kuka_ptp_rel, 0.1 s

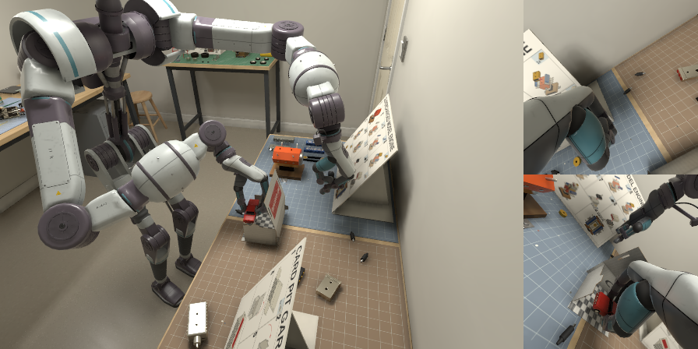R joints 53 31 -59 122 2 -94 38, 614 -60 70, 19 -34 -92, 95 29 9, 30, tips 21 30 153, 29 79 154, 6 82 155. L joints 103 30 -98 82 75 -75 75, 787 83 109, -40 -14 -91, -86 -30 42, 0, tips 30 -54 100, 26 -59 153, 8 -54 93. Torso joints 510. Base. Camera 1037 -635 702, -45 68 -58, 85 53 -4

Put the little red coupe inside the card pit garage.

R: PTP_REL {A1 -0.36, A2 -0.21, A3 -0.41, A4 -1.34, A5 -0.54, A6 1.28, A7 0.32}
R: GRIP(15.1)
R: SET_thumb({thumb_x -0.1, thumb_y 0.9, thumb_z -1.0})
R: SET_index({index_x 0.5, index_y -0.2, index_z -1.1})
L: PTP_REL {A1 -0.12, A2 -0.04, A3 -0.03, A4 -0.11, A5 0.01, A6 0.07, A7 -0.05}
